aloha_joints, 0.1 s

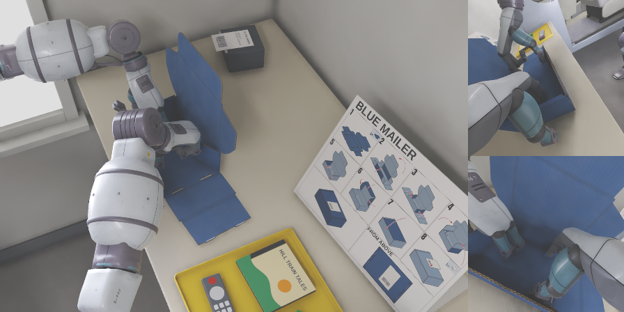R joints 45 11 -46 91 11 -81 53, 718 71 58, -4 15 -99, 100 -7 -6, 50, tips 24 10 153, 21 107 155, 9 54 93. L joints 55 33 -43 69 81 -80 -74, 731 237 27, 1 7 -100, 0 100 7, 85, tips 21 -6 153, 30 -109 155, 6 -115 154. Torso joints 553. Base. Camera 300 -715 1141, 38 50 -77, 80 -61 0
[0.961, 0.585, -0.747, 1.200, 1.417, -1.397, -1.283, 0.72, 0.021, -0.006, 0.153, 0.030, -0.109, 0.155, 0.006, -0.115, 0.154, 0.794, 0.194, -0.796, 1.595, 0.197, -1.414, 0.927, 0.42, 0.024, 0.010, 0.153, 0.021, 0.107, 0.155, 0.009, 0.054, 0.093, 0.553, 0.000, 0.000, 0.000]

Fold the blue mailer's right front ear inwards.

[0.971, 0.578, -0.770, 1.190, 1.381, -1.397, -1.271, 0.74, 0.021, -0.007, 0.153, 0.029, -0.107, 0.155, 0.005, -0.121, 0.156, 0.798, 0.188, -0.802, 1.603, 0.189, -1.430, 0.933, 0.44, 0.023, 0.008, 0.153, 0.021, 0.108, 0.155, 0.009, 0.054, 0.093, 0.552, 0.000, 0.000, 0.000]
